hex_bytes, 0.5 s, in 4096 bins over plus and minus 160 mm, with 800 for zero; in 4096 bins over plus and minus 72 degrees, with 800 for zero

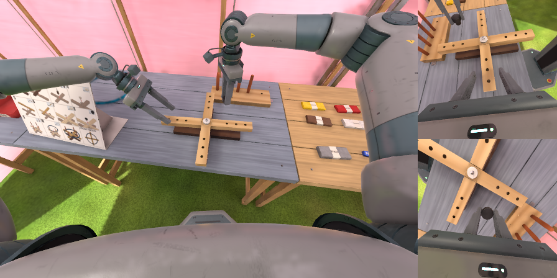R 75 430 502, 0 100 0, -25 0 97, 34. L -168 453 432, 64 77 -6, -9 1 -100, 68. Base. Camera 579, 0 83 56, 100 0 0

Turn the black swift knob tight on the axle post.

A7D6DA7348047FE5CCFFF8048018087FC805800771800800800
